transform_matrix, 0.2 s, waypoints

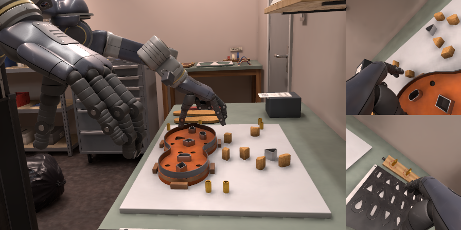R 418 -443 215, 0 0 -100, 100 0 0, 96, tips 15 -12 123, 21 106 124, 4 106 125, -13 107 122, -28 104 102. L 481 121 77, -1 20 -98, -97 -24 -4, 96, tips 15 12 123, 23 -105 125, 6 -106 125, -10 -40 66, -22 -39 60. Base. Camera 593 -780 331, -20 95 -24, 98 20 -6
right matrix: 0.000 1.000 -0.003 0.418 1.000 0.000 0.002 -0.443 0.002 -0.003 -1.000 0.215; gripper: 0.096; thumb: 0.015 -0.012 0.123; index: 0.021 0.106 0.124; middle: 0.004 0.106 0.125; ring: -0.013 0.107 0.122; little: -0.028 0.104 0.102
left matrix: 0.243 -0.970 -0.012 0.481 -0.950 -0.240 0.198 0.121 -0.195 -0.036 -0.980 0.077; gripper: 0.096; thumb: 0.015 0.012 0.123; index: 0.023 -0.105 0.125; middle: 0.006 -0.106 0.125; ring: -0.010 -0.040 0.066; little: -0.022 -0.039 0.060
base: 0.000 0.000 0.000

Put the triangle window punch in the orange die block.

right matrix: 0.000 1.000 -0.003 0.418 1.000 0.000 0.003 -0.443 0.003 -0.003 -1.000 0.215
left matrix: 0.256 -0.967 -0.007 0.487 -0.949 -0.253 0.190 0.118 -0.185 -0.042 -0.982 0.076; gripper: 0.083; thumb: 0.015 -0.003 0.125; index: 0.023 -0.096 0.126; middle: 0.006 -0.097 0.125
